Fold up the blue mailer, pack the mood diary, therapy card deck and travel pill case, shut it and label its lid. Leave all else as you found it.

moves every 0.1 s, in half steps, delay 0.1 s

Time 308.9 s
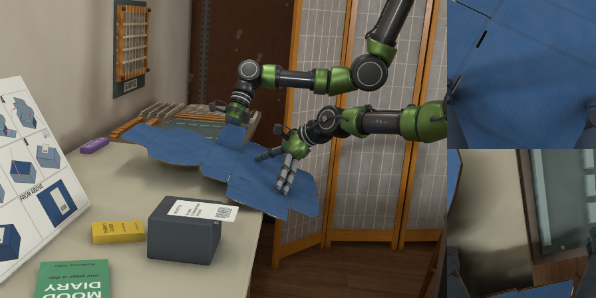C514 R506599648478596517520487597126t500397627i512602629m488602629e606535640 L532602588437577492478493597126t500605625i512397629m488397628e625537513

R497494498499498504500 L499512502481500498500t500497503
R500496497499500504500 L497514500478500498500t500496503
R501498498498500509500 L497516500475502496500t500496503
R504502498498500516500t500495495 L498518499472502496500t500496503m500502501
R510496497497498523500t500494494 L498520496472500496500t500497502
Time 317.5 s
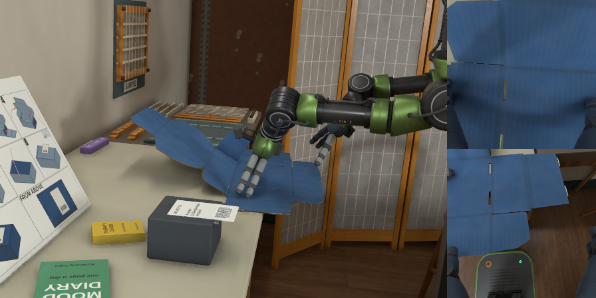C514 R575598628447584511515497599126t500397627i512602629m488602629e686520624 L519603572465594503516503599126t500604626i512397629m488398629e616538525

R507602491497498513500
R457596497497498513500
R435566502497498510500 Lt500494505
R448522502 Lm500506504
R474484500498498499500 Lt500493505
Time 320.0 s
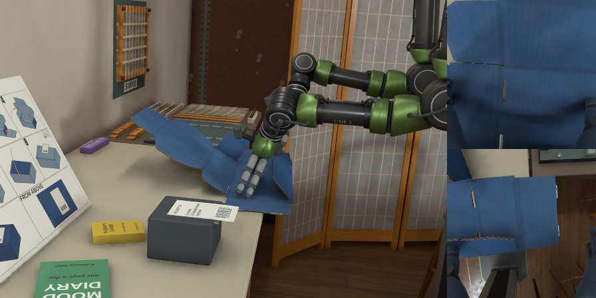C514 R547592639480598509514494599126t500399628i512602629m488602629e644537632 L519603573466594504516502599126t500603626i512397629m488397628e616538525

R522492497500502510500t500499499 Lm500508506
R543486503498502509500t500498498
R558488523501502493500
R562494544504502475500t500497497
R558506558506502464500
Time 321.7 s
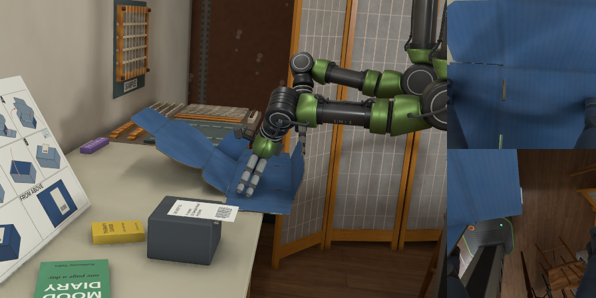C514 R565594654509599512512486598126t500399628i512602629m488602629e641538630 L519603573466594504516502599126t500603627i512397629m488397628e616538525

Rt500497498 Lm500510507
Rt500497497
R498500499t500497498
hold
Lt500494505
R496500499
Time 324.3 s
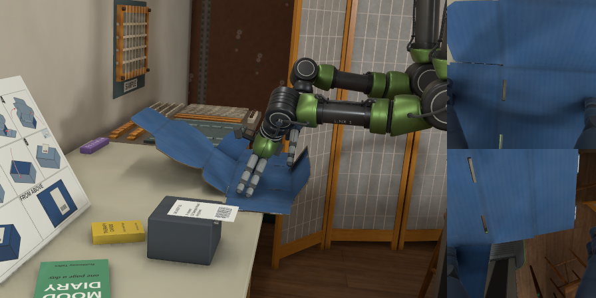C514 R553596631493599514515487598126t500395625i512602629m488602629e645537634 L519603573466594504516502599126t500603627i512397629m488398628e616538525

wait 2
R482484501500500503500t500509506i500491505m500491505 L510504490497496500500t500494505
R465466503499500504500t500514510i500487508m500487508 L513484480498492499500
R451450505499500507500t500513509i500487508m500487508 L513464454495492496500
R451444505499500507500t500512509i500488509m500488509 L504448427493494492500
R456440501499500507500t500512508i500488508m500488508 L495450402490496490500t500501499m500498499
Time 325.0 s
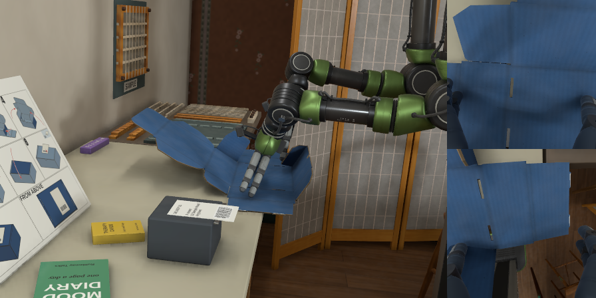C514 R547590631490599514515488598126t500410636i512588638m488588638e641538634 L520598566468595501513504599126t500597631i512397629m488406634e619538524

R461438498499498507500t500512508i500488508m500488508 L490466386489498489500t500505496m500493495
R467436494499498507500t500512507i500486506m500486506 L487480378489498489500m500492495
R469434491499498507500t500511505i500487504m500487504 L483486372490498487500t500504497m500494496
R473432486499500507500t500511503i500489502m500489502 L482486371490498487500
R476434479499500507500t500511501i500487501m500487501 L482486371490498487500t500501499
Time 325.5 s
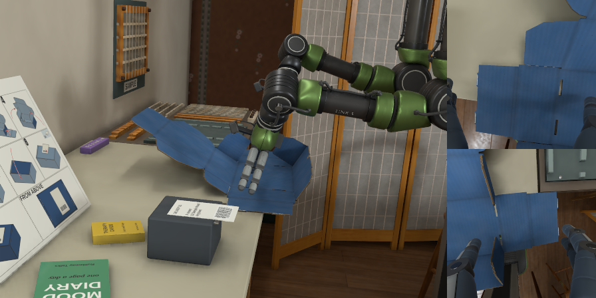C514 R539576630485598513515489598125t500427645i512569646m488569646e634538635 L517593542476597494513509599126t500603627i512397629m488397629e615538526

R477444464499500507500t500512500i500487500m500487500 L482488371489498489500
R480458451499500507500t500511500i500488500m500488500 L475490376489498489500
R481474440499500507500t500511500i500489500m500489500 L453496395487498487500
R485488432497500508500t500511500i500488500m500488500 L426506422488498486500
R487498429497500508500t500511500i500488500m500488500 L399514457488498486500
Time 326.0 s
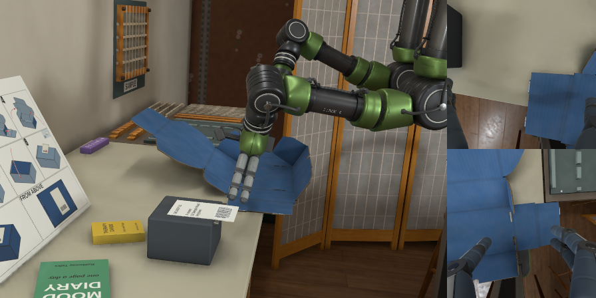C514 R534568620480597513516490598090t500444646i512552647m488552647e630538635 L509592518484598487513515598126t500603627i512397629m488397629e600537523

R488504427497500508500t500511500i500489500m500489500 L387520488490498487500
R487510429499500507500t500511500i500495500m500495500 L399524525490498487500
R489518433498498509500t500504500i500496500m500496500 L422526551490498490500
R491534447498498509500t500504500 L455518548493498492500
R497550462t500505500i500494500m500494500 L481508531
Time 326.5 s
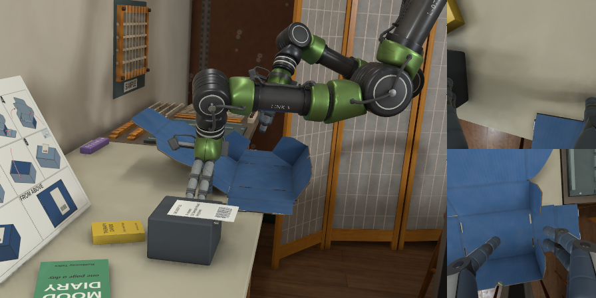C514 R530571606475596512516491598068t500456646i512542647m488542647e629538634 L490597522494598480513520597126t500603627i512397629m488397629e577531523

R499564479497500508500t500502500i500499500m500499500
R500572490498500509500t500507499i500494500m500494500 L502498504499500502500
R500574497498500509500t500499500i500501500m500501500
R500576500498500509500
R499576502498498509500t500497500i500503500m500503500
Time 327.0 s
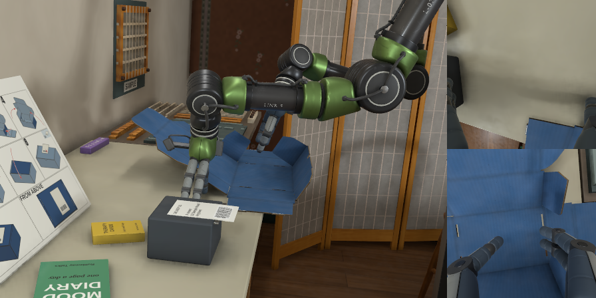C514 R530585603471595512516493598062t500460646i512539647m488539647e633538635 L489597523494598479513521597126t500603627i512397629m488397629e577531523

R499574502
R502562501499500504500
R502548501
R503540500
R502534501
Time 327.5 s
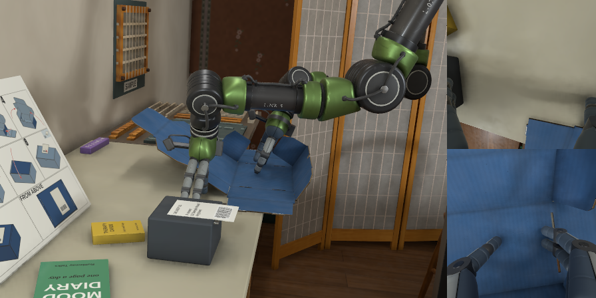C514 R529597603467594511516494599064t500459645i512540647m488540647e634538635 L489597523493598479513521597126t500603627i512397629m488397629e577531523

R503530502
Rt500498501
hold
Rt500497501
Rt500496502
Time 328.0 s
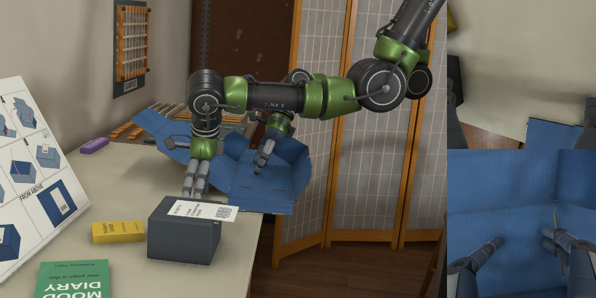C514 R529597603466594510516495599063t500461644i512540647m488542646e634538635 L490597523493598479513521597126t500603627i512397629m488397629e576531523

Rm500498502
Rt500495502
hold
Rt500494502m500498502 L494502501
Rm500498502
hold
Rt500493501
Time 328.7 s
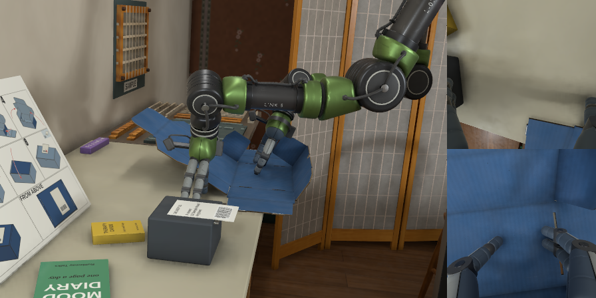C514 R529597603466594510516495599063t500460646i512540647m488541647e634538635 L489597523493598479513521597126t500603627i512397629m488397629e576530523

Rm500498501
Rt500492501
Rm500498501
L503500502
Rt500492500 L508500506500498500500
Rt500491500 L520494513497498498500
L532480517495498493500
L547464524492498497500
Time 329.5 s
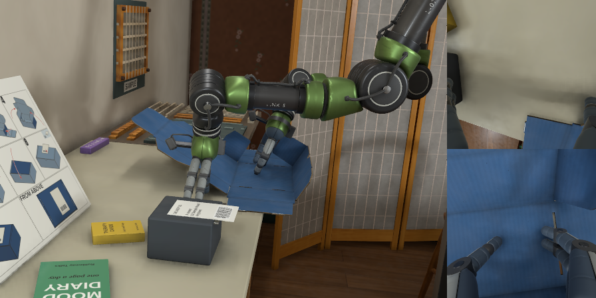C514 R529597603467594510516495599064t500459645i512540647m488540646e634538635 L492596525494597478512522597126t500600629i512397629m488397629e578531524

Rt500491501 L562452531496500505500t500503497
L569452542502502514500t500506495
L564458548507502521500t500504496
Rt500490501 L552472554511502524500t500503497
L536486558514502524500
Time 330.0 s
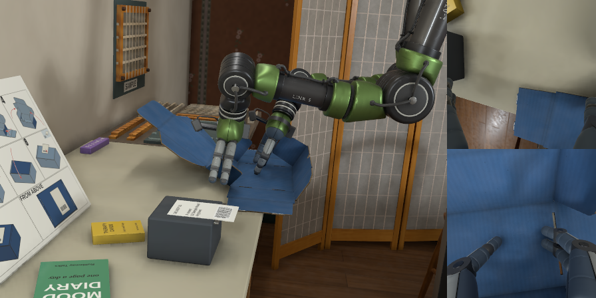C514 R529597603467594510516495599064t500459645i512540647m488540646e634538635 L504587533485597480510522597126t500603627i512397629m488397629e596537526

Rm500499502 L523498561516502525500
L516508564514502524500
Rt500490501 L512520565511502524500
R503530502501500498500m500500502 L506528563508502522500
L499538560505502517500t500504497
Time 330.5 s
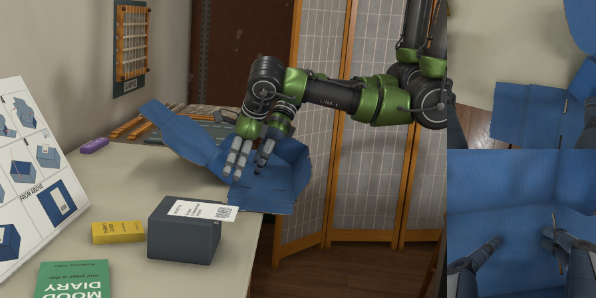C514 R529597603466594510516495599064t500459645i512540647m488539647e634538635 L508589546468594489508514599126t500602627i512397629m488397629e609538526

L488544551
Rt500490501 L482542539
R503530500m500502501 L484530523
L507506501492500491500t500499500
L538476474479498476500
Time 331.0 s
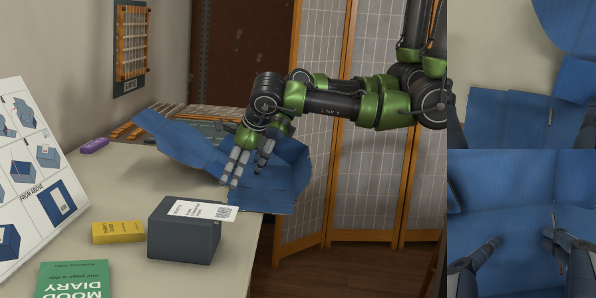C514 R529597603466594510516495599064t500459646i512540647m488540647e634538635 L507595553465593489508514599126t500606624i512397629m488397629e609538527

Rt500490501 L564454451467496461500t500498501
Rm500502501 L575442434460494451500
L565446417460494451500
L546454399463494456500t500502498
Rt500489501m500502502 L530468384473496466500
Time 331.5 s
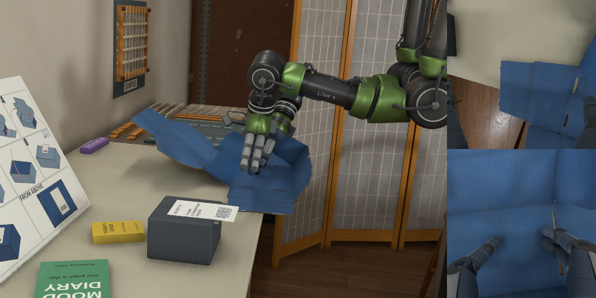C514 R529597603466594510516496599064t500459646i512540647m488540646e634538635 L519586541490594468512533594126t500601628i512397629m488397629e607538527

L520480374
Rm500503502 L535492380
L563500400
L594506429
L614508455
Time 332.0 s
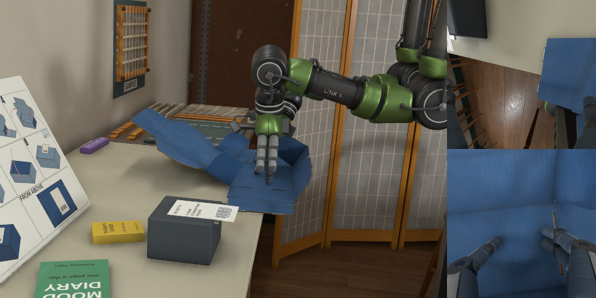C514 R529597603466594510516495599064t500459646i512540647m488540647e634538635 L530583516501591460514540591126t500601628i512397629m488397629e611538526

Rt500488500 L622514481
L619522507
L600534538
Rt500488500m500504501 L573546570
Rt500488500 L527536569499498502500
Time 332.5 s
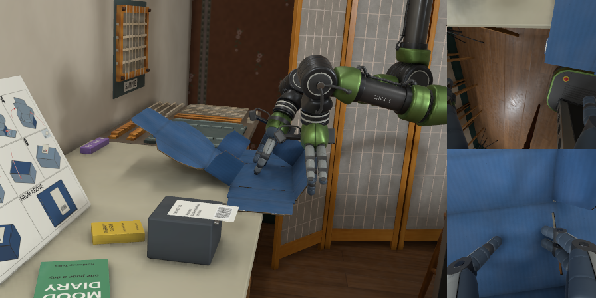C514 R529597603466594510516495599064t500459646i512540647m488540647e634538635 L553588518501591459515541590126t500601628i512397629m488397629e635536526

L471504541499500504500
L431478517502500507500
Rt500488500m500505501 L413466513504500511500
L417474524510500513500t500503498
L430490537520500513500t500504497
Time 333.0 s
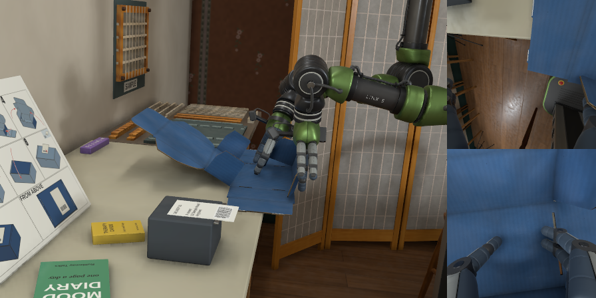C514 R529597603466594510516495599064t500459645i512540647m488540646e634538635 L543586525496592460512540591126t500601628i512397629m488397629e628537525

L449504546529500512500
Rt500487500m500505502 L468512551535500510500t500502498
L483518558535500507500
L493526561532502505500
L503532564524502501500t500502498
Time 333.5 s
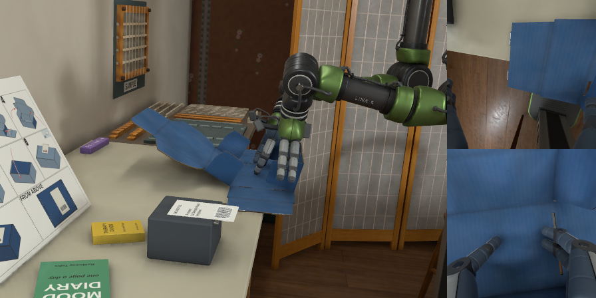C514 R529597603466594510516495599065t500458645i512540647m488540646e634538635 L536588536490598481511520597126t500603627i512397629m488397629e625538525

Rm500506502 L515532562
Rt500488501 L528532558
L540532546
L540528534
Rt500489501 L526518518
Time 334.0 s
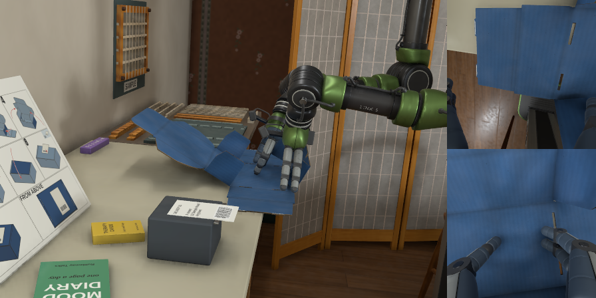C514 R529597603466594510516495599065t500458646i512540647m488540647e634538635 L541594547490599486511515598126t500604626i512397629m488397629e628537523

L491498505503498500500t500500499
Rt500489500m500507501 L441474494506496499500t500500499
L407448476508496499500t500500499
Rt500489500 L401430451508494499500
L421432420508494499500t500504497
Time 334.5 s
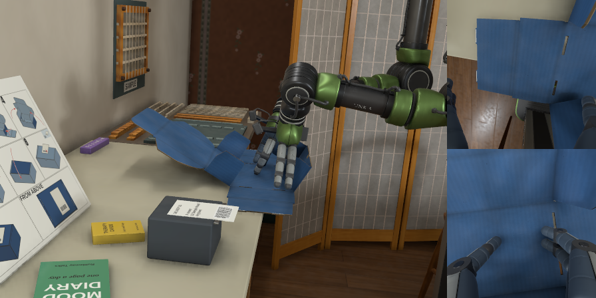C514 R529597603466594510516496599065t500458646i512540647m488540646e634538635 L532589546490599490509511599126t500599630i512397629m488397629e621538525

L447448390508494499500
L473476369508494499500
L496500359508494499500
Rm500507502 L514518359508494499500
Rt500489500 L530530361507494498500
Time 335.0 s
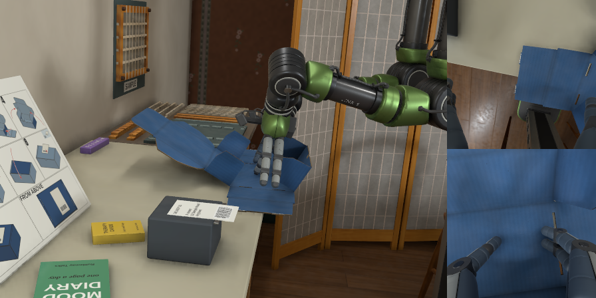C514 R529597603466594510516496599065t500458646i512540647m488540646e634538635 L526583520491600497505503600126t500603626i512397629m488397629e613538526

L541538364507494498500
Rt500490500 L544544367506494499500
L541560380506494499500
L533586403507494498500
L523612439508494496500
